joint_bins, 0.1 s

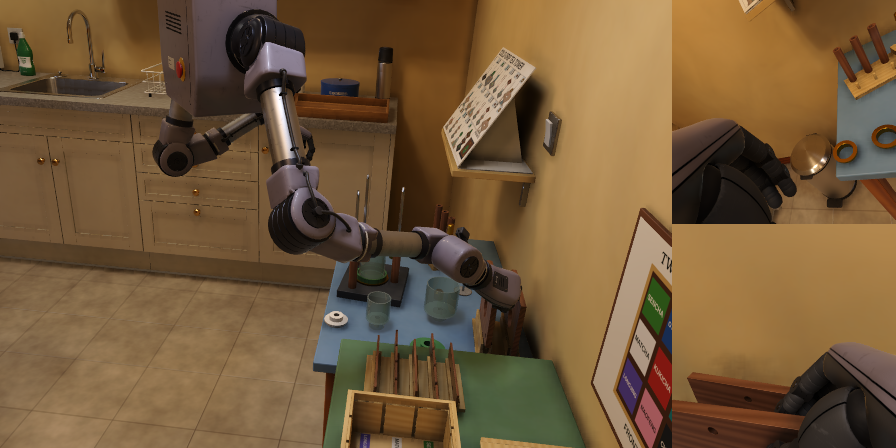R joints -16 42 93 42 -24 53, 460 -483 161, 39 50 -77, 79 -62 0, 6, tips 14 36 124, 21 56 125, 5 56 125, -11 40 60, -27 37 55. L joints -20 2 138 -1 -80 0, 346 284 249, 3 5 -100, -100 1 -3, 30, tips 15 -24 125, 22 -69 125, 5 -69 125, -11 -40 66, -27 -37 59. Torso joints 631. Base. Camera -398 -1255 792, 46 79 -40, 88 -48 5

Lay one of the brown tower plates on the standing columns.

125 132 133 124 127 137 0 128 128 128 128 128 128 128 128 128 128 128 128 128 128 128 128 128 128 128 128 128 80 128 128 128 128 128 128 128 128 128 128 128 128 128 128 128 128 128 128 128
